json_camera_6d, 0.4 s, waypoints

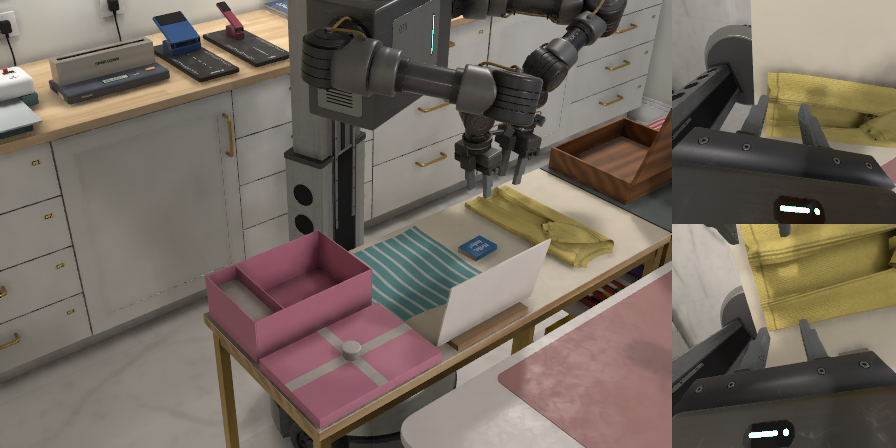R 348 -86 1976, 14 78 61, 63 41 -67, 42. L 436 -122 2039, -11 88 46, 53 44 -72, 42. Base. Camera 1053, -1 -84 -54
{"right": {"position": [0.348, -0.086, 1.976], "rotation": [0.768, -0.470, 0.435, 0.626, 0.406, -0.666], "gripper": 0.042}, "left": {"position": [0.436, -0.122, 2.039], "rotation": [0.841, -0.158, 0.518, 0.529, 0.443, -0.724], "gripper": 0.042}, "base": [0.000, 0.000, 0.000]}

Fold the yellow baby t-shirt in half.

{"right": {"position": [0.351, -0.087, 1.991], "rotation": [0.794, -0.455, 0.403, 0.592, 0.427, -0.684], "gripper": 0.042}, "left": {"position": [0.437, -0.120, 2.043], "rotation": [0.797, -0.192, 0.573, 0.594, 0.424, -0.684], "gripper": 0.043}, "base": [0.000, 0.000, 0.000]}
